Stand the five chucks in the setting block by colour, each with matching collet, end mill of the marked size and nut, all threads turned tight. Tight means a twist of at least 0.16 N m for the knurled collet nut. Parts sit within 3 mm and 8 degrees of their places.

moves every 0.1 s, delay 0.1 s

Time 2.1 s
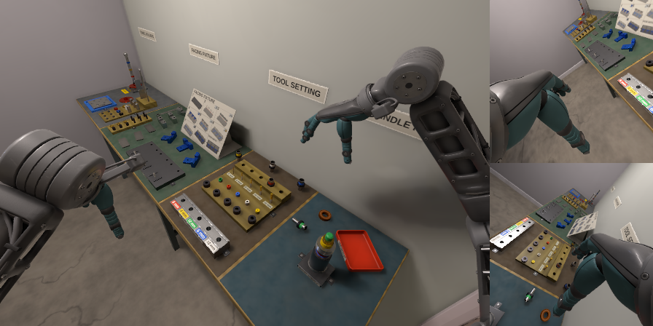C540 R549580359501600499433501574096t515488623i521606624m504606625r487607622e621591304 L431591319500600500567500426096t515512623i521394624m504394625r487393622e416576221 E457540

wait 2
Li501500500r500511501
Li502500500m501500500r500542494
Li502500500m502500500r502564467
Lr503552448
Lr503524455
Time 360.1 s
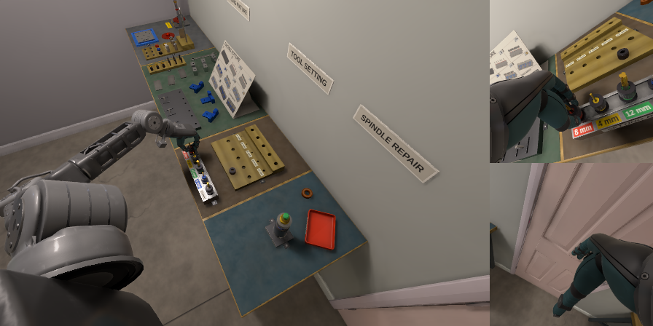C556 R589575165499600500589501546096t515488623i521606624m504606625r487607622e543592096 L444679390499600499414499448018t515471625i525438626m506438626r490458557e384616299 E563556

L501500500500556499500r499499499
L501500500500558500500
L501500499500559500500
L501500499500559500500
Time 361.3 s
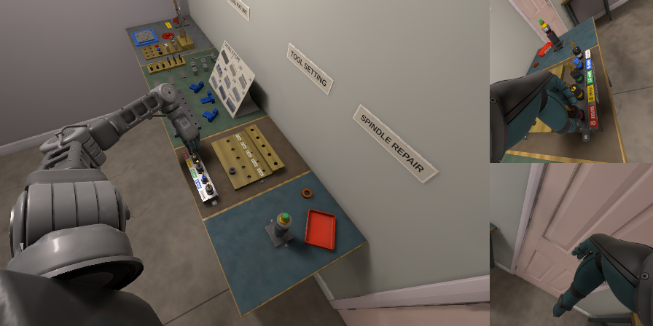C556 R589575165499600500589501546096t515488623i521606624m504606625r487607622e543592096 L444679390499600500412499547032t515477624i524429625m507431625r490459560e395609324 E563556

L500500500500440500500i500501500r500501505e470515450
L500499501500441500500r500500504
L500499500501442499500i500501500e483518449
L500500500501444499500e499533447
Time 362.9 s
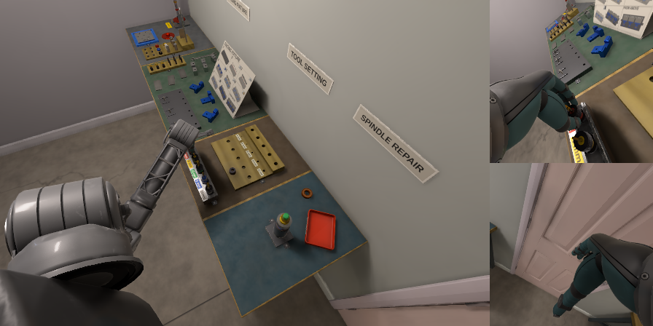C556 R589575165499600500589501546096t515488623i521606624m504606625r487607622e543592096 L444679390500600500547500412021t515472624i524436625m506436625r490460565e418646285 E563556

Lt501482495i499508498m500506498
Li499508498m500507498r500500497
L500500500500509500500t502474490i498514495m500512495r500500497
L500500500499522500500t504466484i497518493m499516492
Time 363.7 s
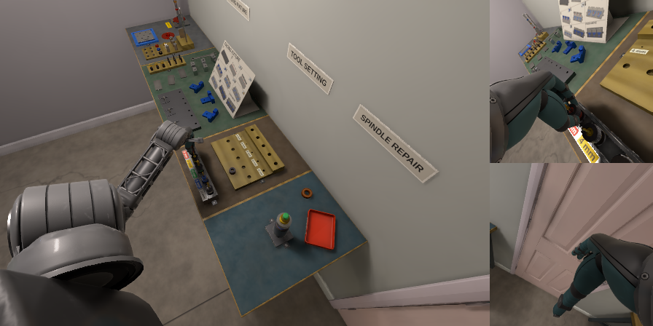C556 R589575165499600500589501546096t515488623i521606624m504606625r487607622e543592096 L444679389499600500500500400017t514469624i524437625m505437625r490459558e403638284 E563556

L500500500500535500500
L500500500500535499500r500499499
L500499501500535499500
L500499501500535499500
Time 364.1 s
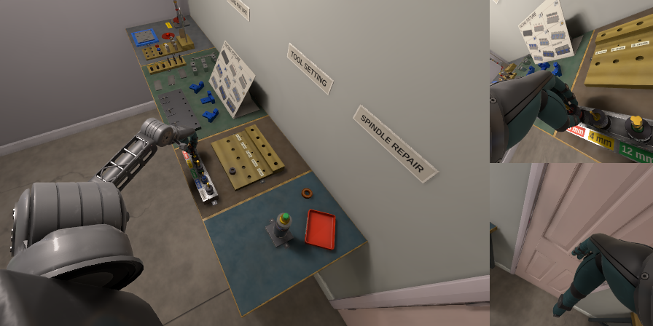C556 R589575165499600500589501546096t515488623i521606624m504606625r487607622e543592096 L444680389500600500453500412017t514469624i524437625m505437625r490458557e390627289 E563556

L500499501500535500500r500499499
L500499500500535500500
L501499500500535500500
L501499500499535500500
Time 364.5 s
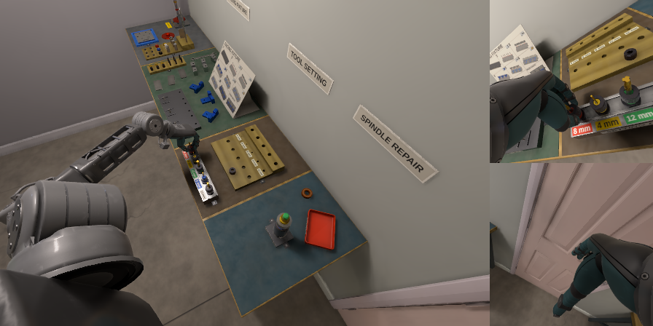C556 R589575165499600500589501546096t515488623i521606624m504606625r487607622e543592096 L444679390499600500417500444017t515469624i524437625m505437625r490457556e384617299 E563556

L501499500499536499500
L501499500500536499500
L501499500500535500500
L501499500500535500500
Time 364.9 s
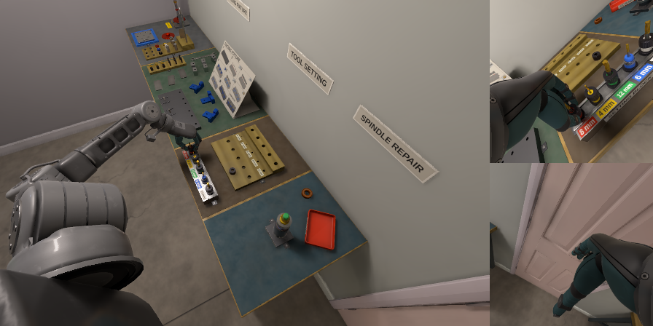C556 R589575165499600500589501546096t515488623i521606624m504606625r487607622e543592096 L444679390500600500401500489017t517469624i524437625m505438625r490457556e388615309 E563556

L500499500500535500500t501465484i497520492
L500500499500535500500
L500500499500535500500
L500500499499536500500t495465484m501513494
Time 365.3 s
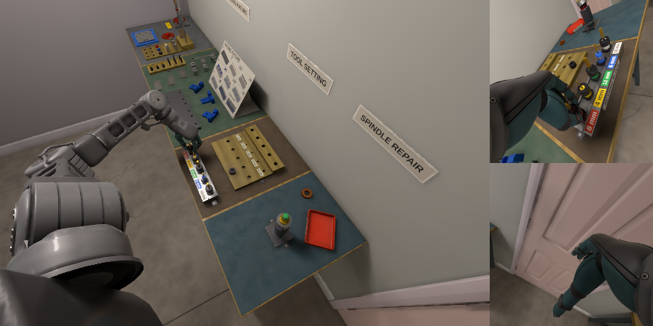C556 R589575165499600500589501546096t515488623i521606624m504606625r487607622e543592096 L444679390500600500407500536016t520469624i526436626m504440624r490457556e394611321 E563556

L500500498499530501500
L499499497499521501500
L499501499500497500500t495465484i495523491m501510495
hold
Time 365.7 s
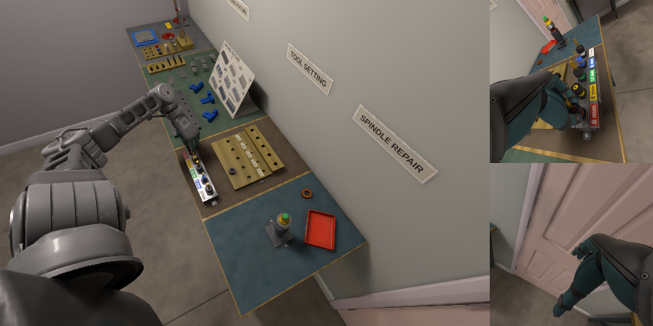C556 R589575165499600500589501546096t515488623i521606624m504606625r487607622e543592096 L445679391501600500419500558013t513467623i526435626m506444623r490457556e399609327 E563556

hold
Lt513473487i495522492m499512494
L496501499500499501500
Li496521493m499513494
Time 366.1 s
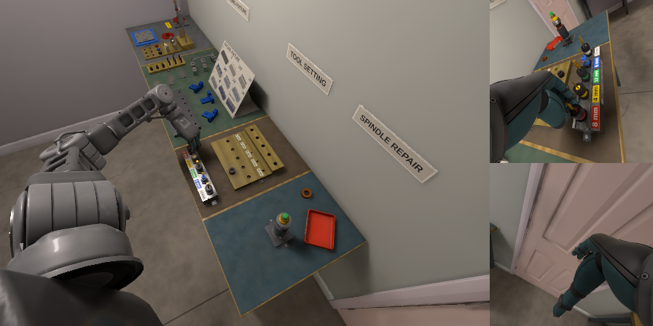C556 R589575165499600500589501546096t515488623i521606624m504606625r487607622e543592096 L445679391501600500416501554000t503454619i524439625m505445623r490457556e398610326 E563556

L499500500500500500500t515477489i496522492m500513493
Lm500514493
Lt513479490i495520492m499516492
Lm499517492
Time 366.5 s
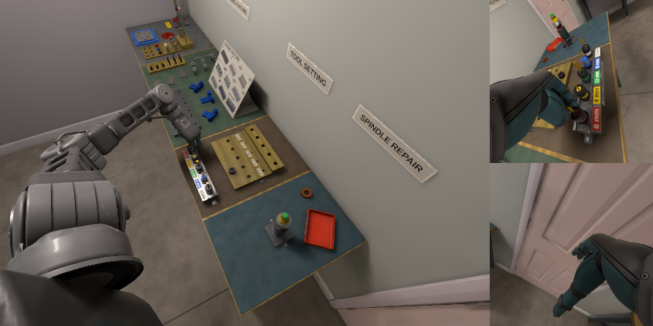C556 R589575165499600500589501546096t515488623i521606624m504606625r487607622e543592096 L446679390502600500416502554000t506449618i522443625m503443625r490457556e398610326 E563556

hold
Lt510484491
Lt508497499i502509496m505508495r500501503
Lt506519505i504493500m506493499r500501506
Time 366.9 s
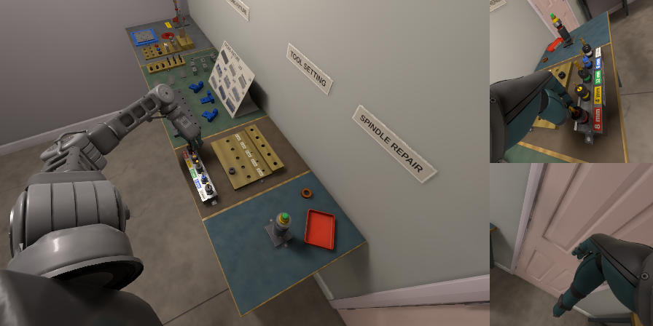C556 R589575165499600500589501546096t515488623i521606624m504606625r487607622e543592096 L446679390502600500416502554000t509448618i519444625m500444625r490457556e398610326 E563556

Lt504531506i502485500m505484500r500500507
Lt504535506i503483500m502485500r500501506
Lt506539507r500501505
Lt509539505r500502503
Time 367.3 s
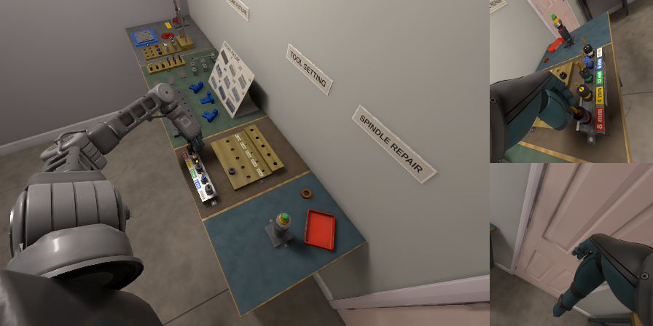C556 R589575165499600500589501546096t515488623i521606624m504606625r487607622e543592096 L446678391502600500416502554024t509466621i523428625m506428625r490459564e398610326 E563556

Lt511533502
Lt502502500
Lt498489500
Lt497486500
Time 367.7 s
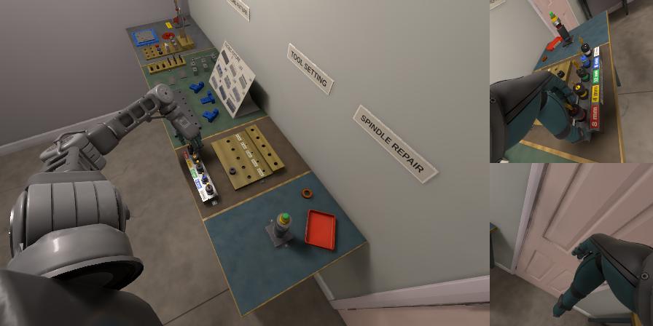C556 R588575165499600500589501546096t515488623i521606624m504606625r487607622e543592096 L445679391501600500416501554048t517489624i524426625m506427625r490460566e398610326 E563556

Lt498491500
hold
hold
hold
hold
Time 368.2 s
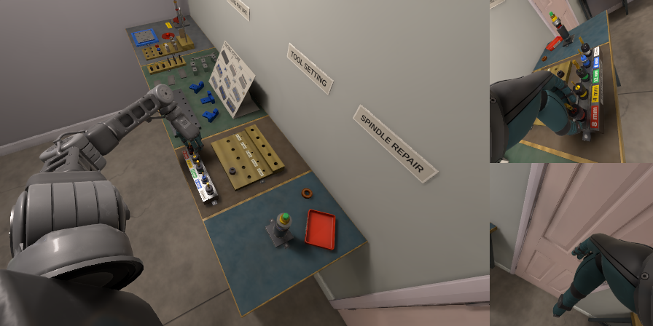C556 R589575165499600500589501546096t515488623i521606624m504606625r487607622e543592096 L445679391501600500416501554039t515480624i524426625m506427625r490460566e398610326 E563556

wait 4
L499500500500499500500
L497501500500497501500
L497500500
L499498500
L501491500
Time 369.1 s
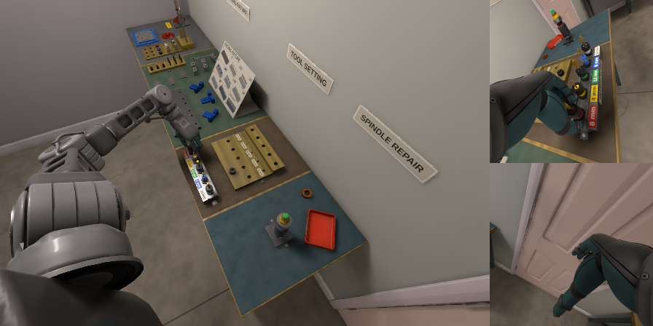C556 R589575165499600500589501546096t515488623i521606624m504606625r487607622e543592096 L444679390500600500414500551039t515480624i524426625m506427625r490460566e397610325 E563556

L501483500
L501473500500499500500
L504466498500498500500t500501500i500499500m500499500
L517472490500493500500t500495499i499502500m500502500
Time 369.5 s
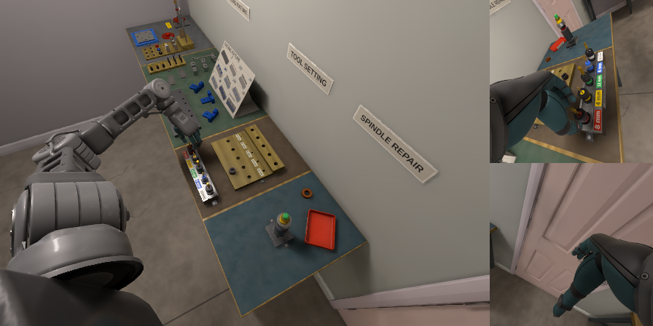C556 R589575165499600500589501546096t515488623i521606624m504606625r487607622e543592096 L445669390500600500414500550039t515480624i524426625m506427625r490460566e395608324 E563556

L532485483500488500500t500499500m500501500e490504487
L540500478500484500500t501492499i499503500m500503499r500500499
L541509478500482500500t500501500i500499500m500499500r500500501
L540517478500481500500i500500501m500500501
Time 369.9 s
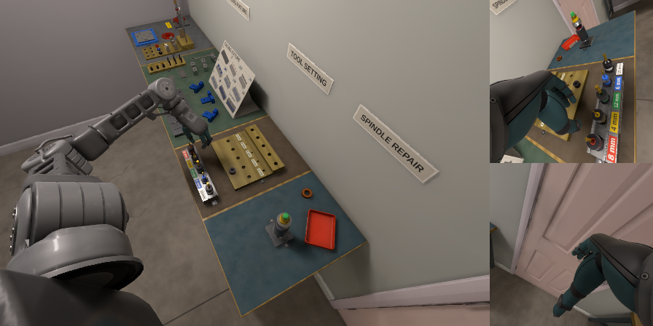C556 R589575165499600500589501546096t515488623i521606624m504606625r487607622e543592096 L459667383500600501405499532032t515475624i523428625m506428624r490460565e391611318 E563556

L539520479500481500500m500499501r500500501
L539521480500482500500
L538521480500482500500
L536521481500484499500
